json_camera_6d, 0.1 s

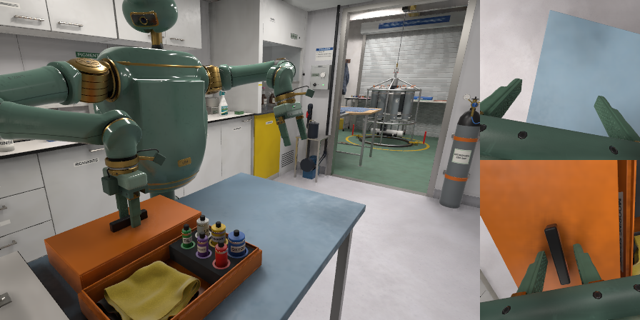R -263 138 633, -1 96 29, 78 19 -59, 40. L 188 -71 899, 27 96 7, -62 23 -75, 110. Base. Camera 391, 0 -96 -29
{"right": {"position": [-0.263, 0.138, 0.633], "rotation": [0.620, -0.227, 0.751, 0.785, 0.188, -0.591], "gripper": 0.040}, "left": {"position": [0.188, -0.071, 0.899], "rotation": [0.737, -0.158, -0.657, -0.620, 0.231, -0.750], "gripper": 0.110}, "base": [0.000, 0.000, 0.000]}

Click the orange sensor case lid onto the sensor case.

{"right": {"position": [-0.262, 0.138, 0.633], "rotation": [0.620, -0.227, 0.751, 0.784, 0.187, -0.591], "gripper": 0.000}, "left": {"position": [0.189, -0.071, 0.899], "rotation": [0.737, -0.157, -0.657, -0.619, 0.231, -0.750], "gripper": 0.110}, "base": [0.000, 0.000, 0.000]}
